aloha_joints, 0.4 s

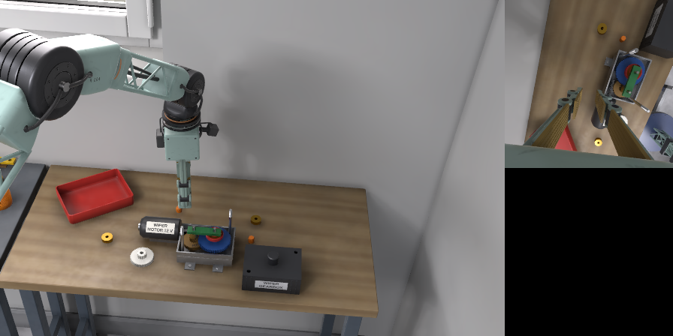R joints 25 55 71 0 53 57, 908 -409 100, 1 -1 -100, -99 -14 -1, 36. Torso joints 143. Camera -290 -601 1237, 76 1 -65, 6 -100 5
[0.436, 0.968, 1.243, -0.003, 0.917, 0.993, 0.20, 0.143]

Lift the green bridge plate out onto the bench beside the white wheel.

[0.518, 0.893, 1.370, 0.001, 0.881, 1.026, 0.20, 0.143]
